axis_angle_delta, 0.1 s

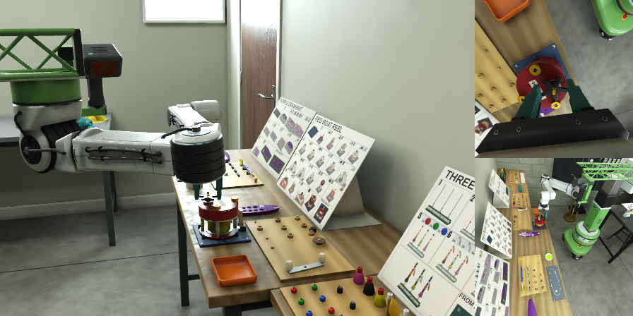R 709 65 125, 0 0 -100, -92 38 0, 51. Base. Camera 372 -1070 564, 34 90 -27, 94 -35 -1

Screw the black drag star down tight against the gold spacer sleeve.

position: 0.0 0.0 0.0; rotation: 0.00 0.00 -1.00 30.0; gripper: 4.1
base: 0.0 0.0 0.0
